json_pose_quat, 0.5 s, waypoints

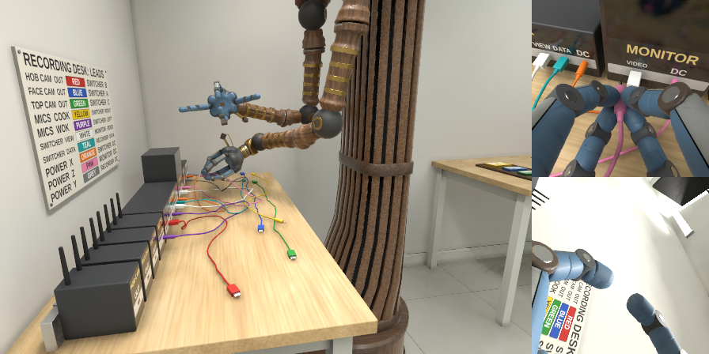R 521 39 415, 14 99 7, 13 -9 99, 26, tips 0 -23 163, 146 0 158, 0 23 163, -145 0 159. L 593 -94 113, 87 24 -42, 48 -60 64, 9, tips 0 15 179, 15 0 179, 0 -14 180, -14 0 179. Base. Camera 517 1261 436, -13 -96 -25, -99 14 -3
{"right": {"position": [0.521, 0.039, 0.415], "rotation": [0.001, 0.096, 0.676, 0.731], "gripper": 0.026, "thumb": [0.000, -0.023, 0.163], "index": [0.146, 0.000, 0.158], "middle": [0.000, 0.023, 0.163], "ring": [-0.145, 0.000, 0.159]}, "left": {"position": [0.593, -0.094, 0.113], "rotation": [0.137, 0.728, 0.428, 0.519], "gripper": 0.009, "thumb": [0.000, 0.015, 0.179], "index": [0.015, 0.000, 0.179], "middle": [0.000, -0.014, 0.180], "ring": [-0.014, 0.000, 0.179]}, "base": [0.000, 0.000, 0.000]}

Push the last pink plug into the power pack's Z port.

{"right": {"position": [0.522, 0.035, 0.415], "rotation": [0.001, 0.097, 0.675, 0.731], "index": [0.145, 0.000, 0.158], "middle": [0.000, 0.023, 0.162], "ring": [-0.146, 0.000, 0.158]}, "left": {"position": [0.594, -0.098, 0.112], "rotation": [0.135, 0.728, 0.427, 0.519], "gripper": 0.000, "thumb": [0.000, 0.006, 0.174], "index": [0.003, 0.000, 0.172], "middle": [0.000, 0.000, 0.172], "ring": [-0.002, 0.000, 0.172]}, "base": [0.005, -0.094, -0.142]}
